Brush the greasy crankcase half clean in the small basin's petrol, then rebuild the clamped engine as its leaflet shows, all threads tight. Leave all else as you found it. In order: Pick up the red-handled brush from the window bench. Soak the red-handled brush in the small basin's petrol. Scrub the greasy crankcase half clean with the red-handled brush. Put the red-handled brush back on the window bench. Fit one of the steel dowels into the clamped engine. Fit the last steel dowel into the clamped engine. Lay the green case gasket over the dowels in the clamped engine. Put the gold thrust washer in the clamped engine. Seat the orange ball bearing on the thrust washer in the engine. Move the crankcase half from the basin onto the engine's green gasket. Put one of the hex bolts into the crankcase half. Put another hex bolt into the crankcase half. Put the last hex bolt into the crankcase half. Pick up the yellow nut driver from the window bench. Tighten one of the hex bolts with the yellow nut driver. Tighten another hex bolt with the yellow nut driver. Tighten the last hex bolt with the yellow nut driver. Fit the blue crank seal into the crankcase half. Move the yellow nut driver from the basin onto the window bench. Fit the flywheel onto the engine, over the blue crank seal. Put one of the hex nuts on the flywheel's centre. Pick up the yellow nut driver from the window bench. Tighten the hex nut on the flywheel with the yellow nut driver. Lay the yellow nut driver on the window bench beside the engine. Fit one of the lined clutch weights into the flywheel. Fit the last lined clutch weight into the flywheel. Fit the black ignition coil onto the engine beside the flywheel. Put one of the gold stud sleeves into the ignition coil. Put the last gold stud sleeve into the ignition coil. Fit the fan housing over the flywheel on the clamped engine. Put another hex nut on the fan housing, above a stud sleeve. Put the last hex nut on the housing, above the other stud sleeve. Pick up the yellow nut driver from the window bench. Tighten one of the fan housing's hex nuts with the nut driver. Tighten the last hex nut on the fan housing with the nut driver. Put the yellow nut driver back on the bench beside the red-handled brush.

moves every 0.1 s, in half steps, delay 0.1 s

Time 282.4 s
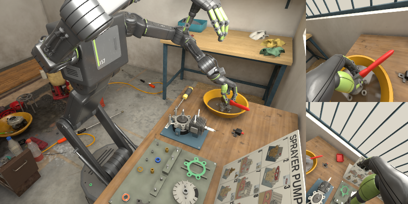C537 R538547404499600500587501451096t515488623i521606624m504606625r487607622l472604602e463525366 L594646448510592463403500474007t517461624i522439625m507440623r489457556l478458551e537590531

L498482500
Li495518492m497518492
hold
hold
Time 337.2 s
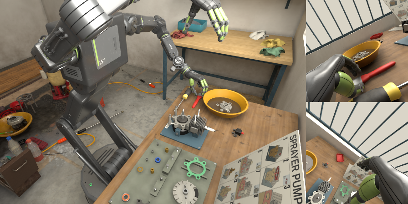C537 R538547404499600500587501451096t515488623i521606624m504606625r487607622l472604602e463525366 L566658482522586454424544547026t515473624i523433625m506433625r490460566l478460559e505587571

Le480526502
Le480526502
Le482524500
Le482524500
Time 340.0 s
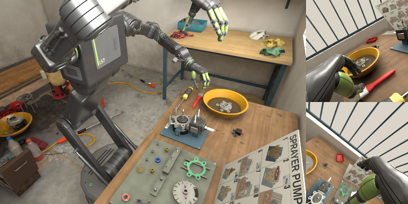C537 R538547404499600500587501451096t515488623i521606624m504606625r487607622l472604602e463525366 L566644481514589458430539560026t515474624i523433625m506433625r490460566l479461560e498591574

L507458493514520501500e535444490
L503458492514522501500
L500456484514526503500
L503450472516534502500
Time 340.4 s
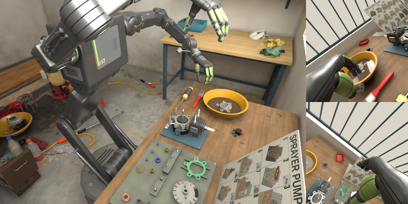C537 R538547404499600500587501451096t515488623i521606624m504606625r487607622l472604602e463526366 L568635479506594466441531575026t515474624i523433625m506433625r490460566l479461560e508576572

L510440465520540498500e538598444
L512434459524546496500e561592414
L515432453527550495500e580570388
L513432451527548491500e582536382
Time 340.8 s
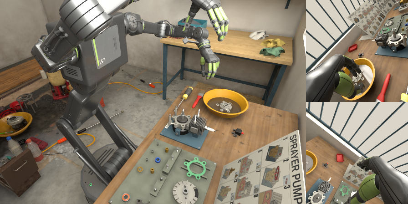C537 R538547404499600500587501451096t515488623i521606624m504606625r487607622l472604602e463525366 L569623473498598480467518592026t515474624i523433625m506433625r490460566l479461560e516595561

L510438457523542490500
L505452470517532492500
L499474488509516495500
hold
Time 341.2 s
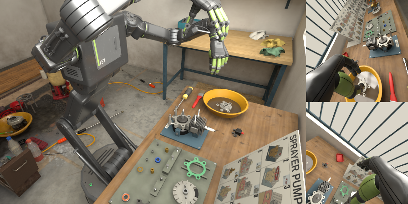C537 R538547403499600500587501451096t515488623i521606624m504606625r487607622l472604602e463525366 L572611464500600497498503600026t515474624i523433625m506433625r490460566l479461560e531597540

hold
hold
L498498498
L498498496
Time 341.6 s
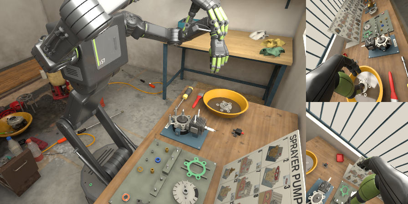C537 R538547404499600500587501451096t515488623i521606624m504606625r487607622l472604602e463525366 L572610464501600498500502600026t515474624i523433625m506433625r490460566l479461560e531597539

L496500496
L496500498
hold
hold
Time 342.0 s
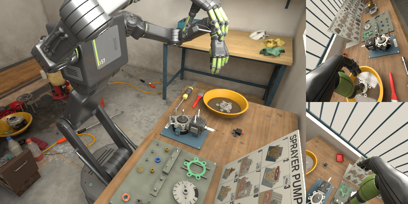C537 R538547404499600500587501451096t515488623i521606624m504606625r487607622l472604602e463525366 L572610463501600498500502600026t515474624i523433625m506433625r490460566l479461560e531597538

hold
R498500504504500500500
R497504512510498499500
R498510522520498498500
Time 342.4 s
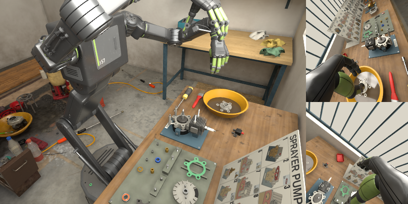C537 R538547404499600501587502451096t515488623i521606624m504606625r487607622l472604602e463526366 L572610464501600498500502600026t515474624i523433625m506433625r490460566l479461560e531597538

R499514532528498499500e501514488
R498514542538498500500e499516486
R497512552548500501500e500524482
R492508561558500502500e504532480
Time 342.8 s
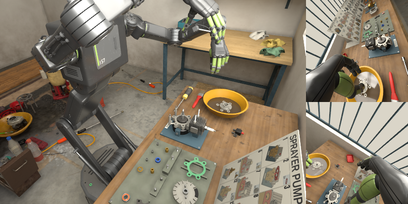C537 R539550411499598518588509454096t515488623i521606624m504606625r487607622l472604602e464529364 L572610464501600498500502600026t515474624i523433625m506433625r490460566l479461560e531597538

R487500569566502505500e500536476
R483488571575506510500e501540474
R479472570585508517500e501544474
R477454564592510522500e497548472
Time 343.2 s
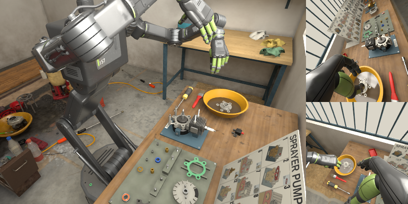C537 R536550429496575566586536464096t515488623i521606624m504606625r487607622l472604602e464536358 L572610464501600498500502600026t515474624i523433625m506433625r490460566l479461560e531597538

R474438554599514530500e491552469
R474420536605516539500e489556469
R479406510610516547500e487562469
R488400481613516556500e485564470
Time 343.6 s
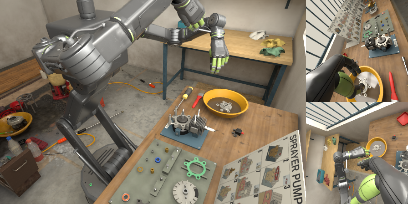C537 R532534443496510599571570496096t515488623i521606624m504606625r487607622l472604602e462547352 L572610464501600498500502600026t515474624i523433625m506433625r490460566l479461560e531597538

R497402451616514564500e483568472
R508412420619510573500e479566474
R519428393621506579500e471568473
R527456372622504583500e466568474
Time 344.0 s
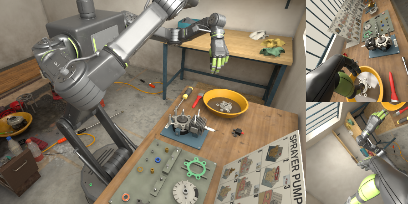C537 R533510432522434572535574558096t515488623i521606624m504606625r487607622l472604602e457560345 L572610464501600498500502600026t515474624i523433625m506433625r490460566l479461560e531597538

R533486359622500585500
R537522351624496585500
R535554355624496585500
R528590366620494585500
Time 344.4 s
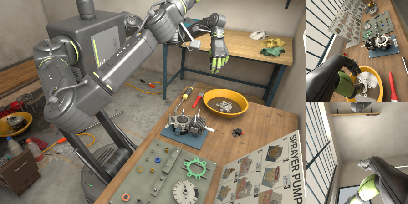C537 R543506400572431502505507600096t515488623i521606624m504606625r487607622l472604602e449573340 L572610464501600498500502600026t515474624i523433625m506433625r490460566l479461560e531597538

R518614385618496581500
R504634404615500578500
R490644425607502577500
R476646443595506574500
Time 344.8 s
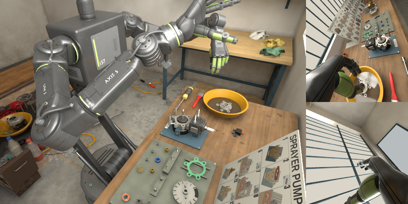C537 R549533372596504473522432570096t515488623i521606624m504606625r487607622l472604602e438585337 L572610463501600498500502600026t515474624i523433625m506433625r490460566l479461560e531597538

R462642458583512571500e454526495
R451636467569518567500
R443624472554520564500
R434610473538522560500
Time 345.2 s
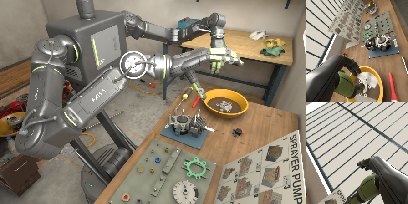C537 R543563363579561488561424522096t515488623i521606624m504606625r487607622l472604602e428590336 L572610463501600498500502600026t515474624i523433625m506433625r490460566l479461560e531597538

R430594473527522555500
R430582473517520550500e474494495
R433568471511516547500
R434556473506514543500
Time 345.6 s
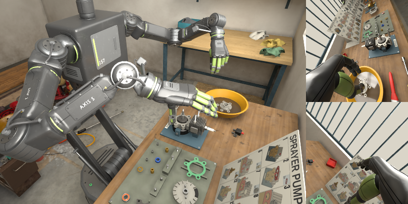C537 R528589358544590499590456492096t515488623i521606624m504606625r487607622l472604602e419589334 L572610463501600498500502600026t515474624i523433625m506433625r490460566l479461560e531597538

R438544476502514536500
R444534478501512532500
R452524481499510526500
R461518486500508520500
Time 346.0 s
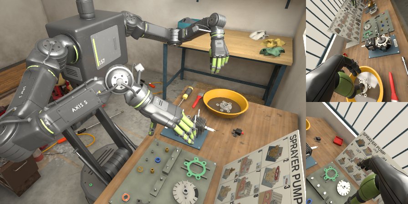C537 R511603351512599501597489479096t515488623i521606624m504606625r487607622l472604602e414586333 L572610463501600498500502600026t515474624i523433625m506433625r490460566l479461560e531597538

R471514491500504516500
R481508494499502510500
hold
R496498502
